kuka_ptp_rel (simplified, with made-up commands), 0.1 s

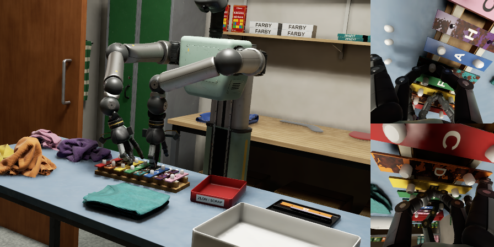R joints 90 7 -118 65 -49 32 -53, 567 45 860, -20 37 -91, -87 -49 -1, 0, tips 0 -6 141, 23 94 136, 0 3 144, -23 78 145. L joints 94 24 -114 98 -67 3 12, 502 113 864, -3 -2 -100, 87 49 -4, 14, tips 0 17 145, 23 -100 131, 0 -14 147, -23 -102 129. Torso joints 756. Base. Camera 1764 1395 1380, -73 -66 -19, -68 73 8

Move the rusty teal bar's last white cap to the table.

L: GRIP(0.0)
L: SET_thumb({thumb_x 0.0, thumb_y 3.2, thumb_z -0.1})
L: SET_middle({middle_x 0.0, middle_y -2.3, middle_z -0.8})
